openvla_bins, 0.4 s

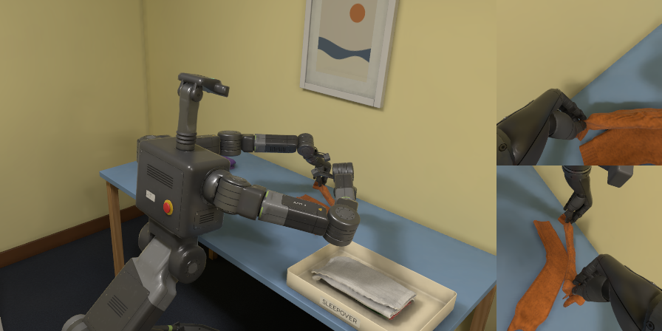R 348 162 1815, -3 92 40, 36 -36 86, 0, tips 15 41 126, 21 54 127, 3 51 126, -12 47 122, -28 49 110. L 312 76 2013, -3 92 39, -77 23 -59, 0, tips 15 -40 125, 20 -53 126, 3 -50 125, -13 -47 122, -28 -49 109. Base. Camera 1721, 3 -92 -40

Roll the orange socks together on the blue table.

114 140 131 128 128 128 0 128 128 128 128 128 128 128 128 128 128 128 128 128 128 128 113 139 131 129 134 131 0 128 128 128 128 128 128 128 128 128 128 128 128 128 128 128 128 128 128
